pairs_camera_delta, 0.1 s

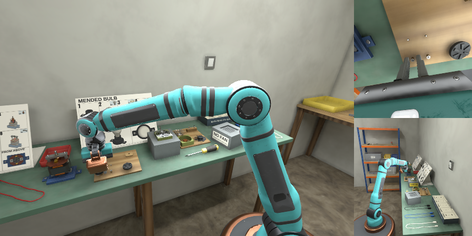R -329 230 708, -3 92 39, 92 -13 38, 19. Camera 521, 2 -92 -39

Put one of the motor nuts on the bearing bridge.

position x=+0 y=+1 z=+0 grip=+8
